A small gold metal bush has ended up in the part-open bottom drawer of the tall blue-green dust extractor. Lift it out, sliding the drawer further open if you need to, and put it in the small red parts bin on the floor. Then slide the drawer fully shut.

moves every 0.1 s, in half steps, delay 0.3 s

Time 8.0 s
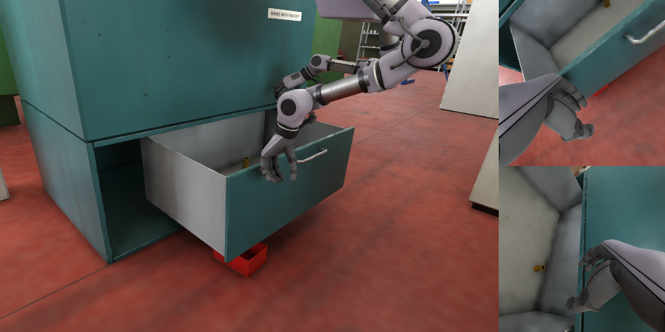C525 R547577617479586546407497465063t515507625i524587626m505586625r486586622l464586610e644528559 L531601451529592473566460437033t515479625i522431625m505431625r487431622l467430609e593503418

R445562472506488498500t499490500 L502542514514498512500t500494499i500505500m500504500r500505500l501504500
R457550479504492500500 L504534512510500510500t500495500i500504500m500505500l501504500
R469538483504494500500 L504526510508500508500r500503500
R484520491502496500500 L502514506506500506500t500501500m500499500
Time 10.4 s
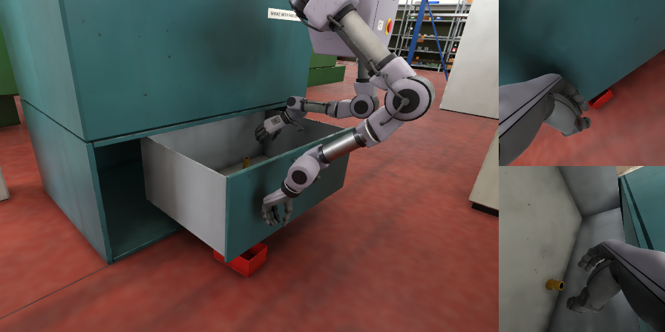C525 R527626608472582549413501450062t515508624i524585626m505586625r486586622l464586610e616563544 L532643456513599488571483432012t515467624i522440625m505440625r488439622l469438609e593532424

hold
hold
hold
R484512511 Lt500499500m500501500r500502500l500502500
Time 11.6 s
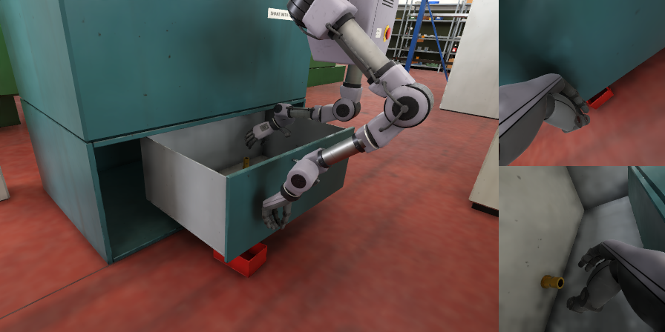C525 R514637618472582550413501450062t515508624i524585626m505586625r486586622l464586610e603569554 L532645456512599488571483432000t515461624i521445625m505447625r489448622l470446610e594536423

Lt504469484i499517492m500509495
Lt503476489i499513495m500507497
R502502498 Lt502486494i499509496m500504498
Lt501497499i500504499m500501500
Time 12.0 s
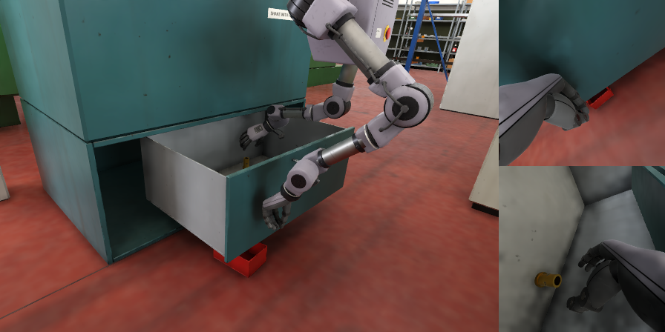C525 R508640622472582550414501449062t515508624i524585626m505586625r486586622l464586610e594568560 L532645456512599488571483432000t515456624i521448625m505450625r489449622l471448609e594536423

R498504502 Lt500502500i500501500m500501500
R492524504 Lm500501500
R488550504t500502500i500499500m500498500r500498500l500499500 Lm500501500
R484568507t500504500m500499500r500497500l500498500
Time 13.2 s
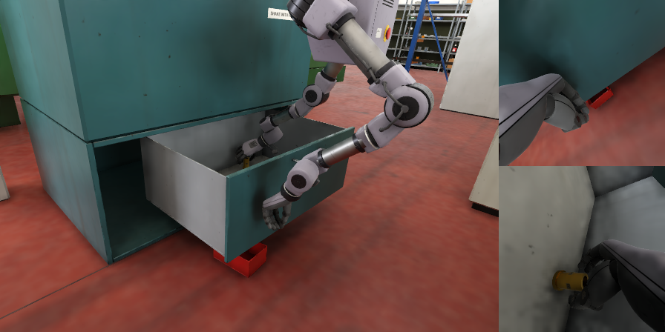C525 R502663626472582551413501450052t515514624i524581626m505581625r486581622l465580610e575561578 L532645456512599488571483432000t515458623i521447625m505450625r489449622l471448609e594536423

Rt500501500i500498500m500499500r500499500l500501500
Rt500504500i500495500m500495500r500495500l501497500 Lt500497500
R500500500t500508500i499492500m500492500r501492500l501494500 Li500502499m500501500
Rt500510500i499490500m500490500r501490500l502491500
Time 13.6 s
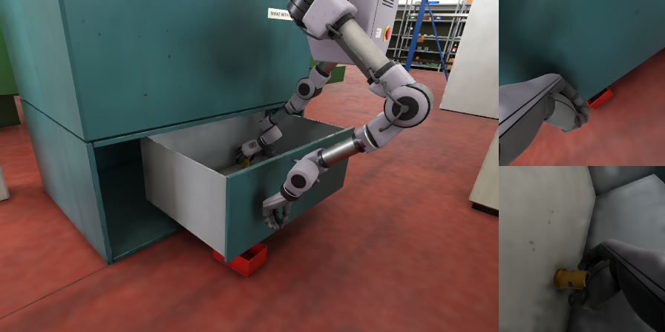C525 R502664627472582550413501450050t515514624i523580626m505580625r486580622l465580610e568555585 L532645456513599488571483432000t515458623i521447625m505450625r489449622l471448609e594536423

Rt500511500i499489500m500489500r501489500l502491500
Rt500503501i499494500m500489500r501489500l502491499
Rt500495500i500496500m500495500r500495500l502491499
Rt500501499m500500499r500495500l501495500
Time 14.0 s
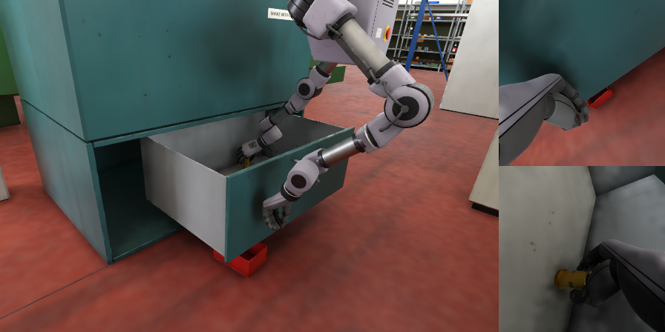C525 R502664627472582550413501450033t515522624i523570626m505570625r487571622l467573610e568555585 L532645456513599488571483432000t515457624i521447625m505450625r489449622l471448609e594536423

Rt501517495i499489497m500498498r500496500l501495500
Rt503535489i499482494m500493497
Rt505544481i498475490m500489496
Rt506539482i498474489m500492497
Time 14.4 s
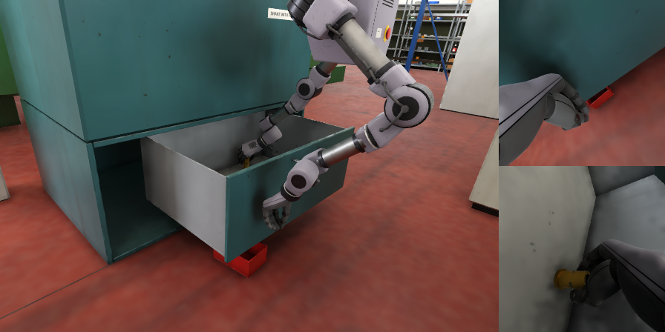C525 R502664627472582550413501450028t515522624i522566626m505564625r488562622l468564609e568555585 L532645456513599488571483432000t515457624i521447625m505450625r489449622l471448609e594536423

Rt508537483i497469487m500493498r500497500l501497500
Rt504515493i499487495m500495499r500502500l500502500
Rt503510496i499490497m500497500
Rt500482508i501507503m500506503
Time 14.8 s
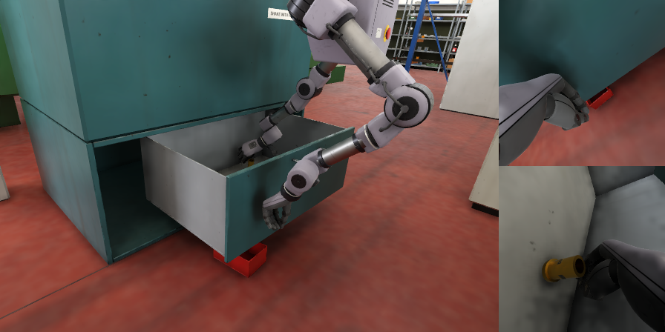C525 R502664627472582550413501450000t515550616i521554622m505556622r488560622l469561609e568555585 L532646456513599488571483432000t515457624i521447625m505450625r489449622l471448609e594536423

Rl500501500
hold
R500500498e508508490
R502490496496504500500t500497500i500503500m500502500r500502500l500501500
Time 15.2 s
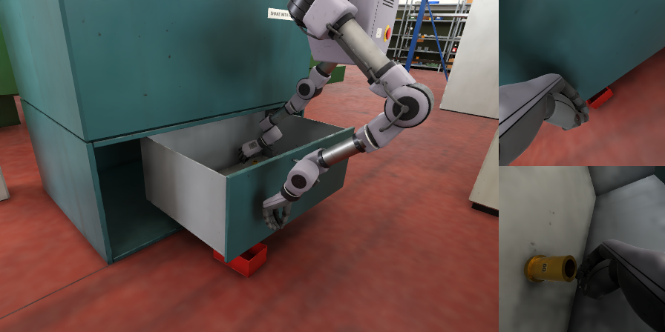C525 R502664627472582550413501450000t515544621i521557624m505558624r488561622l469563609e568555585 L532645456513599488571483432000t515457624i521447625m505450625r489449622l471448609e594536423

R504480494492508498500t501500500i500499500m500499500r500499500l500499500
R508472490488510498500t501498500i500502500m500502500r500502500l500502500
R508464492486514498500t500499500m500501500r500501500l500501500
R512458492484516497500t500497500i500504500m500504500r500503500l499504500
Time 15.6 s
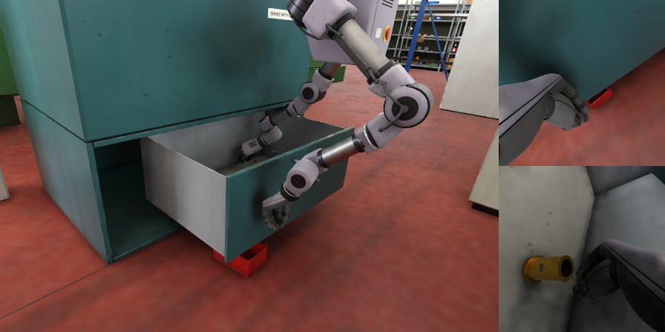C525 R502662627473583549413500452014t514532625i522562625m505562625r488562622l469563609e572559581 L531645456512599488571483432000t515457624i521447625m505450625r489449622l471448609e594536423

R518456487482518495500t500497500r500503500
R523464483480520495500m500503500
R522476485480520495500t500498500i500502500
R520482489480520495500t500497500i500502500m500502500r500502500l500502500
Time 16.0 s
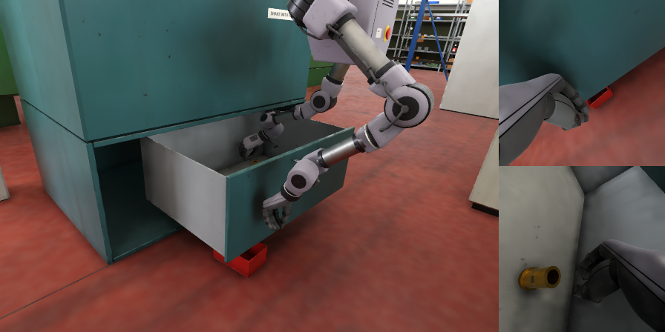C525 R505654624480589541408497461018t515530625i522564625m505564625r488564622l468565609e582565570 L532645456513599488571483432000t515457624i521447625m505450625r489449622l471448609e594536423

R516486491480520497500i500502500m500502500r500502500
R518490489480520497500t500497500i500502500m500503500r500503500l499503500
R522492487480518495500i500502500l500501500
R526494485480518495500t500498500i500503500m500502500r500502500l499502500
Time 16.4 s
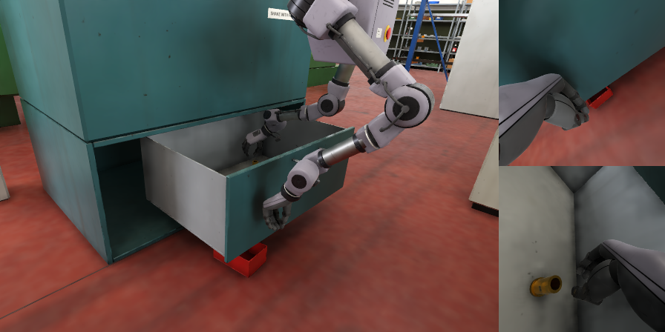C525 R510649620488595530403496475024t515527625i522567625m505566625r487567622l468567609e589567564 L532645456513599488571483432000t515457624i521447625m505450625r489449622l471448609e594536423

R526494485480518495500m500502500r500502500
R526494485480518495500t500497500i500503500m500503500r500503500l499503500
R522494485480518495500t500498500m500502500r500502500l500501500
R522496487482518497500t500497500i500502500m500502500r500502500l499503500
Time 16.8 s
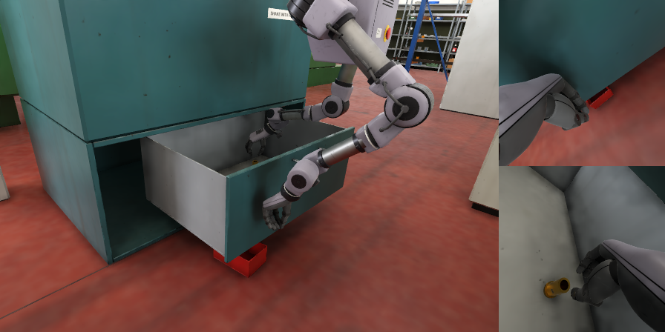C525 R516648617495598516401496490029t515525625i522569626m505569625r487569622l467570609e593568562 L532645456513599488571483432000t515457624i521447625m505450625r489449622l471448609e594536423

R520496489484514497500t500499500l500501500
R518496491486512498500t500497500i500502500m500503500r500503500l499503500
R514498492490510498500t500494500i501506500m500506500r499506500l499506500
R508498494494506498500t500491500i501509500m500508500r499508500l498507500
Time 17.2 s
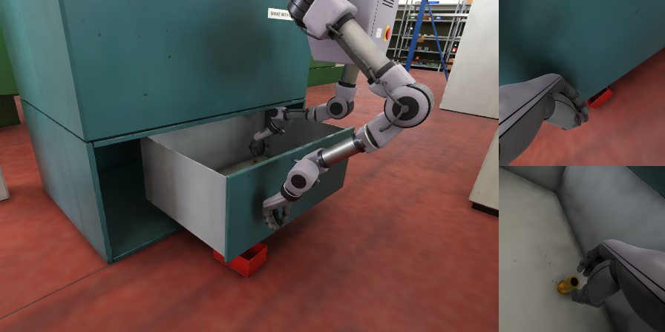C525 R521647613498600503400498504035t515522625i523572626m505572625r487572622l467572609e598569560 L532645456513599488571483432000t515457624i521447625m505450625r489449622l471448609e594536423

Rt500489500i501510500m500510500r499510500l498507500
Rt500490500i501509500m500509500r499509500l498509500
hold
hold
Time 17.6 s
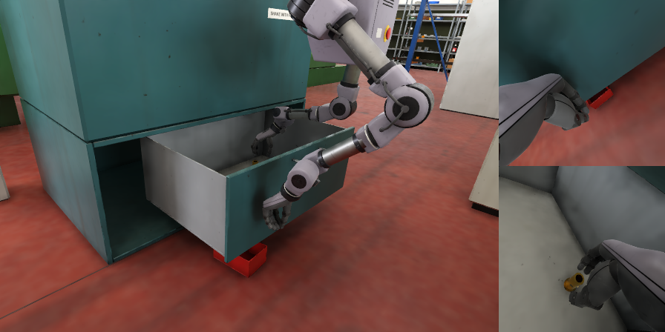C525 R524646612500600496401501510049t515515625i523579626m505579625r486579622l465579609e600569560 L532645456513599488571483432000t515457624i521447625m505450625r489449622l471448609e594536423

R498502502
R486516508
R474532515t500502500i500499500m500498500r500499500l500498500
R467542519t500504500m500499500r500498500l501497500
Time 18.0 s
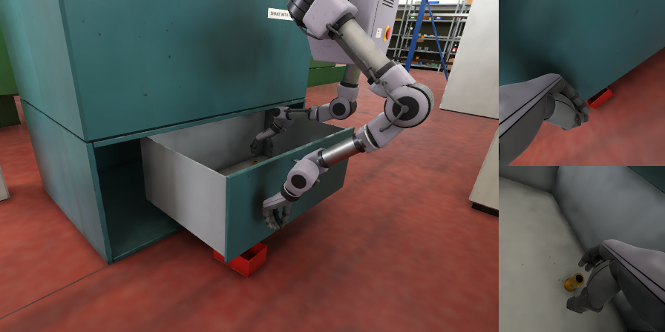C525 R524646612500600496400501510064t515507625i524586626m505586625r486587622l464587609e600569560 L532645456513599488571483432000t515457624i521447625m505450625r489449622l471448609e594536423

R469548519t501515499i500493500m500496500r500495500l501495500
R480546513t500502500i500498500m500497500r500498500l500498500
R490542510t500501500i500496500m500495500r500496500l501497500
R496534506t500504500i500497500m500498500
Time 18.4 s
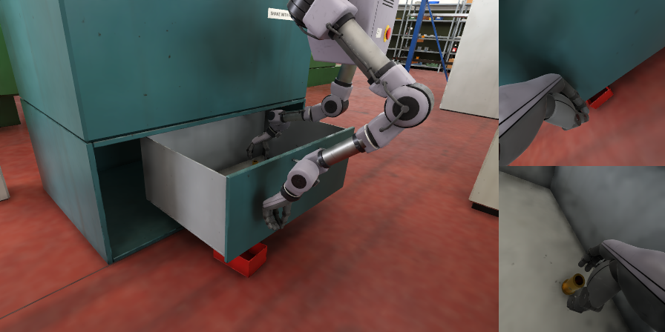C525 R518654615500600496400501510060t515510625i524586626m505585625r486585622l464584609e593568564 L532645456512599488571483432000t515457624i521447625m505450625r489449622l471448609e594536423

R498526506t501514498i499493499m500497499
R498514504t500499500i500499500m500499500
hold
hold
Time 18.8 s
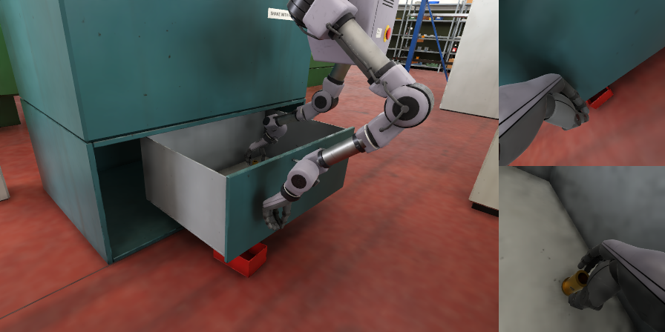C525 R516662617500600496400501510048t515517624i523580626m505581625r486581622l465581609e584565571 L532645456513599488571483432000t515457624i521447625m505450625r489449622l471448609e594536423

Rt500501500i500498500m500499500r500498500l500498500
Rt500507500i499494500m500495500r500494500l501495500
Rt500511500i499490500m500492500r501491500l502492500
Rt500511500i499489500m500490500r501490500l502490500
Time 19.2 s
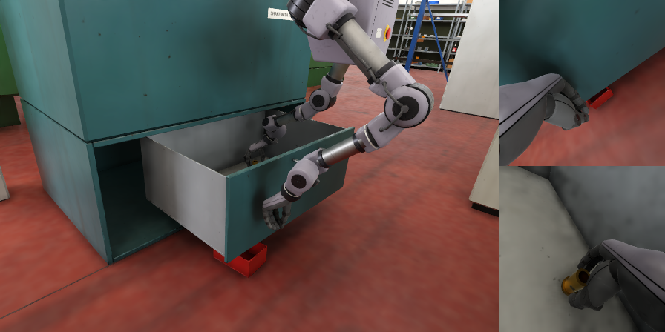C525 R515663617500600496400501510050t515514624i523580626m505580625r486581622l465580609e582564573 L532645456513599488571483432000t515457624i521447625m505450625r489449622l471448609e594536423

Rt500510500i499489500m500489500r501489500l502490500
Rt500497500i500499500m500489500r501494500l502490500
Rt501515496i499491497m500498499r500496500l501496500
R500500500498500500500t504532488i499483494m500497497
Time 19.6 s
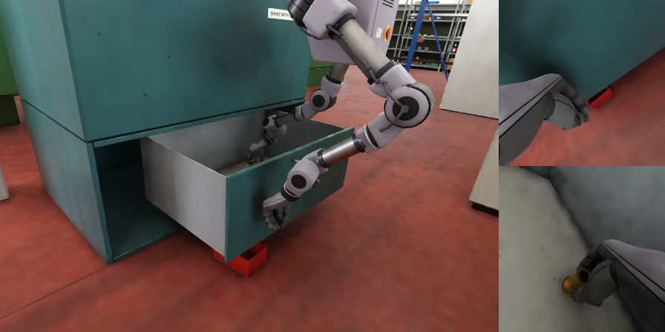C525 R516663617500600496400501510031t515524625i523570626m505571625r487570622l467571609e582564572 L532645456513599488571483432000t515457624i521447625m505450625r489449622l471448609e594536423

Rt504537486i499483494m500497497
Rt504529489
Rt504528490i498479494m500491497r500497500l500498500
Rt505527490
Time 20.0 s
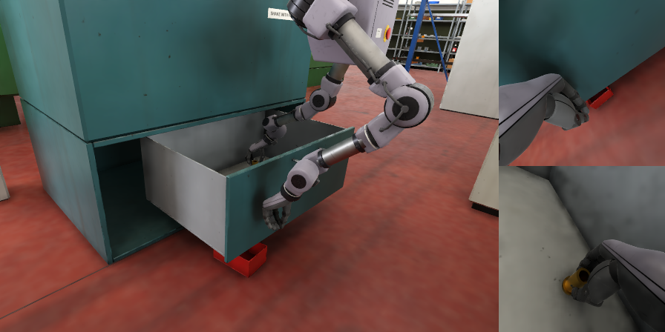C525 R516663617500600495400501510026t514527624i522569625m505568625r488565622l468565609e582564573 L532646456513599488571483432000t515457624i521447625m505450625r489449622l471448609e594536423

hold
R500498498
R502482496
R506460492
R516444487
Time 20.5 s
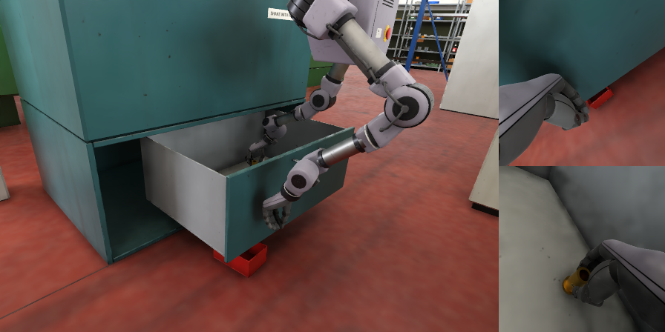C525 R515663617500600495400501510026t514528624i523570626m505569625r488562622l469563609e582564573 L532645456513599488571483432000t515457624i521447625m505450625r489449622l471448609e594536423

R529432481
R541424477t505532487i498476492m500490497
R547420475t506536484i498474491m500489496
R539414477500492502500t507539481i498472489m500488495
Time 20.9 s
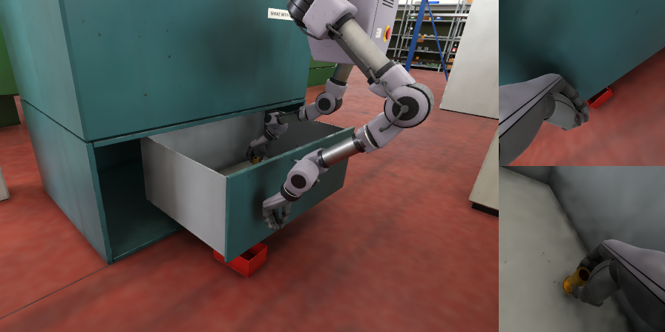C525 R517656615500600496400501510026t514528624i523570626m505569625r488562622l469563609e589567567 L532645456513599488571483432000t515457624i521447625m505450625r489449622l471448609e594536423

R527406481500484502500
R514402486500482502500t507539482
R508398488498482504500m500488496
R506400486498480502500
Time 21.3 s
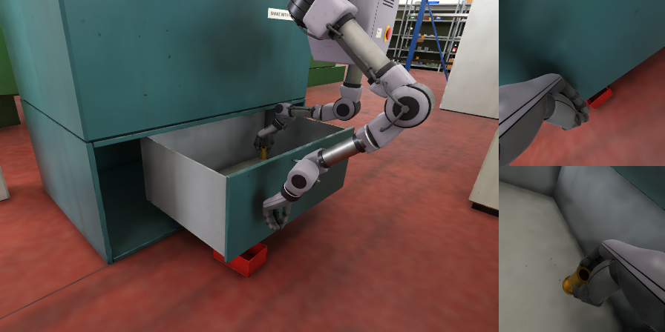C525 R527638610500600496400500508025t514528624i523570626m505568625r488562622l469563609e605569558 L532645456513598488571483432000t515457624i521447625m505450625r489449622l471448609e594536423

R508398486498480502500
R508400486498482502500
R508400486498482502500
R508400486498482502500
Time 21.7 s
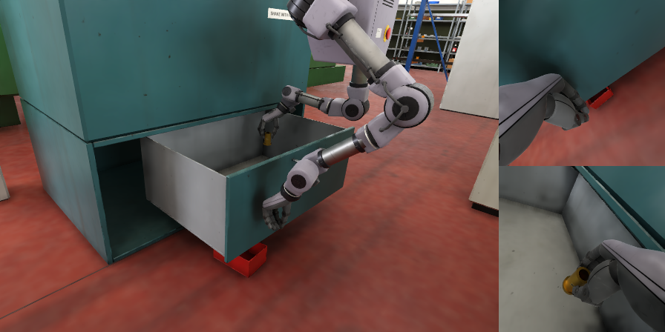C525 R530617606499600496400499494025t514528624i523570626m505568625r488562622l469563609e613568558 L532645456513599488571483432000t515457624i521447625m505450625r489449622l471448609e594536423

R508400488500482502500
R506408490500482502500
R504420490498484502500
R504434492498488502500
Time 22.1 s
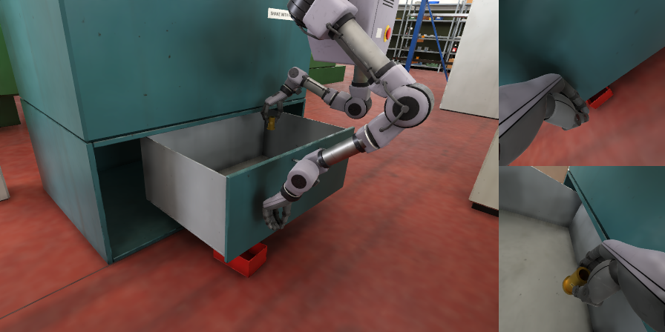C525 R532596603499600495402498481025t514528624i523570626m505568625r488562622l469563609e617567564 L532645456513599488571483432000t515457624i521447625m505450625r489449622l471448609e594536423

R502448494498490502500
R500472496
hold
hold
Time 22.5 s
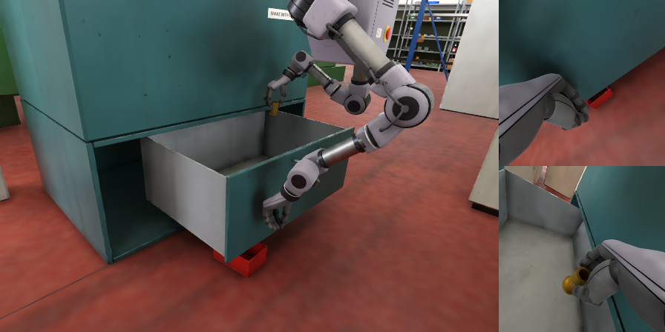C525 R534578600498600495405497470025t514528624i523570626m505568625r488562622l469563609e619565574 L532645456513599488571483432000t515457624i521447625m505450625r489449622l471448609e594536423

R500498500
hold
L494500508
L481502519
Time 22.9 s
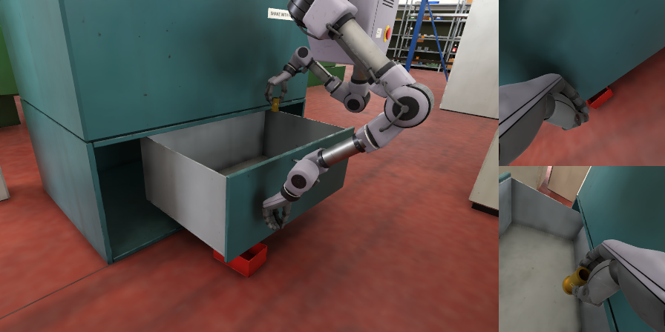C525 R534575600498600495405496468025t514528624i523570626m505568625r488562622l469563609e620564577 L532645456513599488571483432000t515457624i521447625m505450625r489449622l471448609e594536423

L471502527
L467502531
L467500533
L463500537
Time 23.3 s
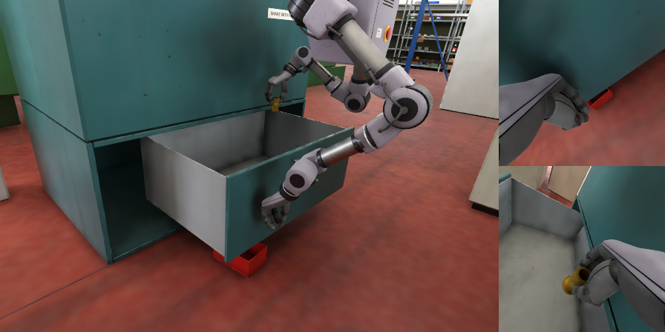C525 R534575600498600495405496468025t514528624i523570626m505568625r488562622l469563609e620564577 L530646457513599488571483432000t515457624i521447625m505450625r489449622l471448609e593537424

L446500552502500502500
L428498568502502502500
R485494516 L415498579502502502500
L411496583
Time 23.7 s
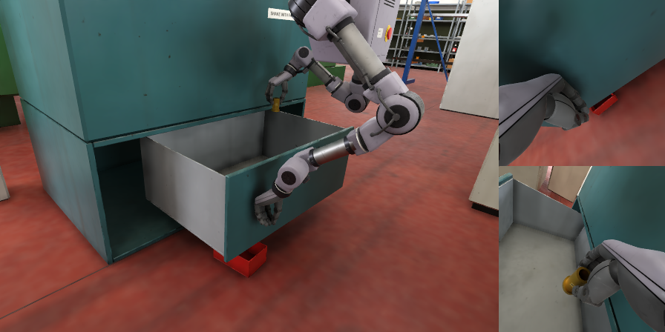C525 R535575598498600494405496468025t514528624i523570626m505568625r488562622l469563609e620564577 L525646462512599489572483432000t515457624i521447625m505450625r489449622l471448609e590542428

L413494581500500500500
L417494579500500500500
L415494579500502502500
L413494581500502502500
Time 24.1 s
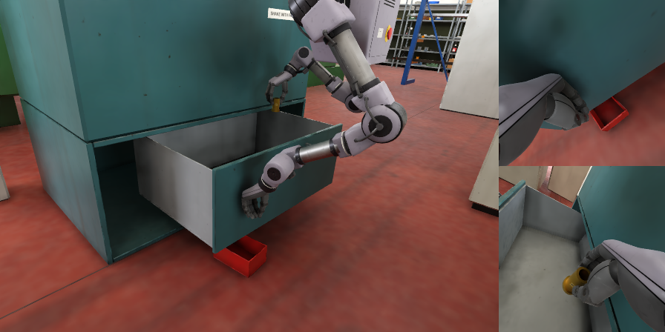C525 R535575599498600494405496468025t514528624i523570626m505568625r488562622l469563609e620564577 L512647474509599492572488432000t515457624i521447625m505450625r489449622l471448609e584550435

L413492583500500502500
L417492579500500502500
L422490576500502502500
L430490568
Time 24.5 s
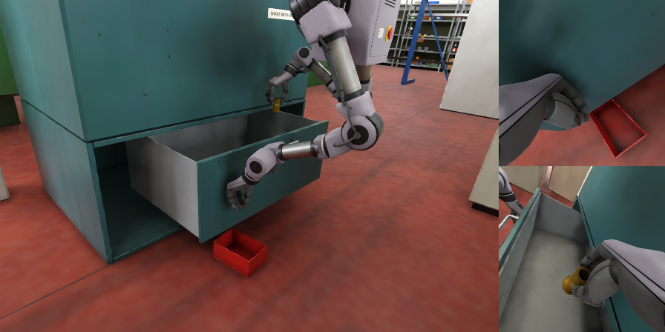C525 R535575599498600494405496468025t514528624i523570626m505568625r488562622l469563609e620564577 L499647488507600494572491431000t515457624i521447625m505450625r489449622l471448609e575559445

L436490560500502500500
L442490554
Rt508538482i498471489m500488495 L463490535
L490490508
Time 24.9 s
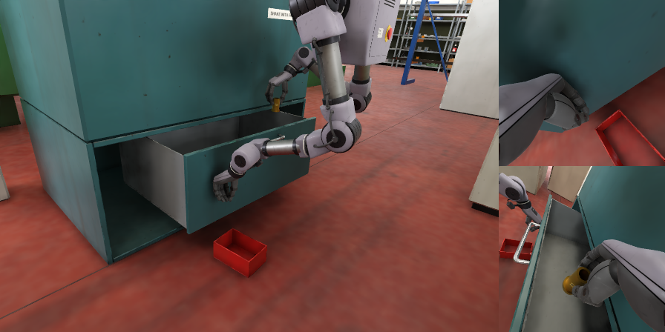C525 R535575599498600494405496468025t514528624i523570626m505568625r488562622l469563609e620564577 L486647500505600496572493431000t515457624i521447625m505450625r489449622l471448609e565564454

L512492486496500498500
L529498473
L531502471
L519502483
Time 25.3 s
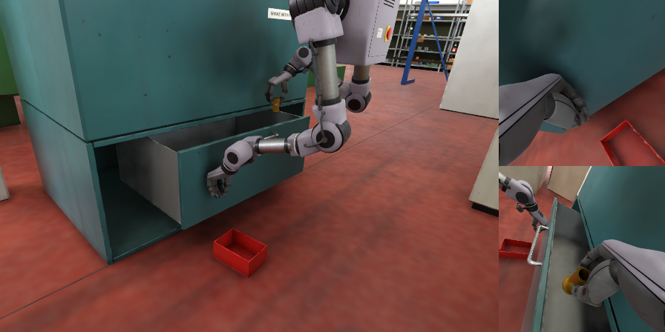C525 R534575600498600494405496468025t516528624i523570626m505568625r488562622l469563609e620564577 L481646505504600497572495431000t515457624i521447625m505450625r489449622l471448609e561566457

L504500496498500498500
hold
hold
B499502500
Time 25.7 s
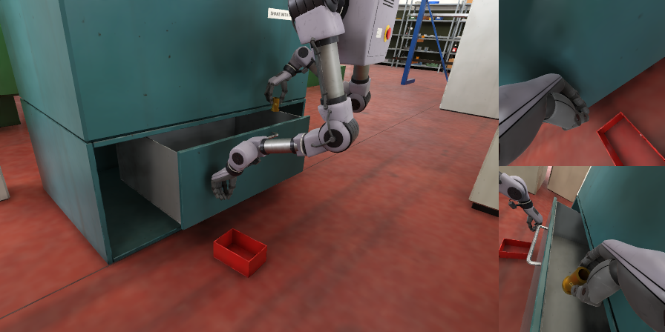C525 R535575599498600494405496468025t517528624i523570626m505567625r488562622l469563609e620564577 L486646500506600495572493431000t515457624i521447625m505450625r489449622l471448609e566564454

Rt504539482m500489496 B498508500
B495518500
B493527501
B490535501
